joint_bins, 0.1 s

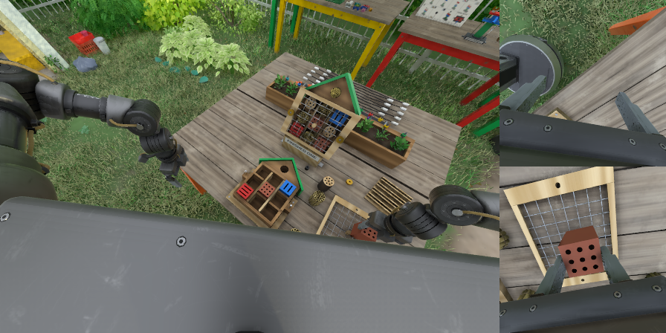R joints 74 74 -124 128 -51 -32 -19, 255 -427 115, 0 0 -100, -46 -89 0, 54. L joints 88 48 -123 121 -60 -17 72, 391 325 160, 0 0 -100, 100 7 0, 110. Torso joints 840. Base. Camera 115 7 777, 48 6 -88, 12 -99 0

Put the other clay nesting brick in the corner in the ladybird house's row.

139 114 126 128 120 135 150 102 128 128 128 128 128 128 128 255 128 128 128 128
